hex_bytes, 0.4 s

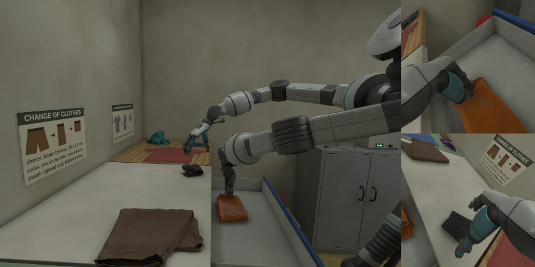R -9 318 1288, -1 100 -1, -85 -1 -52, 119, tips 21 -14 152, 30 130 154, 6 130 154. L 170 520 1150, -1 98 -22, -7 -22 -97, 0, tips 21 -46 153, 31 -62 155, 7 -62 154. Base. Camera 1291, 0 16 99, 100 -2 0

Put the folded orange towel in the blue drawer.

8008008008008008000008008008008008008008008008007FB75685C7C1808803FFF800800800800800800800800800800800800
